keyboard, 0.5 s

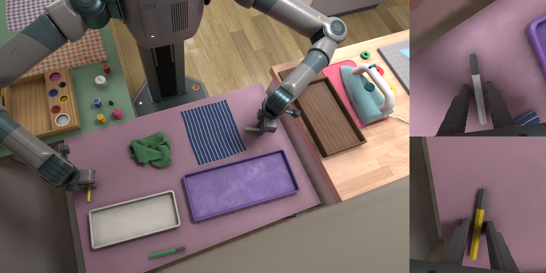R -393 1006 178, 0 100 0, 100 0 10, 30. L 303 1006 432, 0 100 0, -6 0 -100, 30. Base. Camera 1019, 5 93 36, 100 -6 0

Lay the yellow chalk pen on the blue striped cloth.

R> r2 s1 x23 L> r2 s1 x23
